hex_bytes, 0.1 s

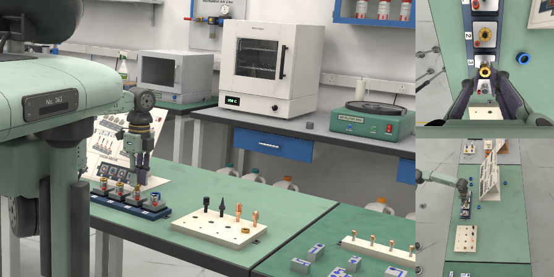R -180 492 1550, 0 100 0, 55 0 84, 21. Base. Camera 584, 1 22 98, 100 -7 0

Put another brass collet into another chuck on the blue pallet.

7FF80081C800800800E63800800800
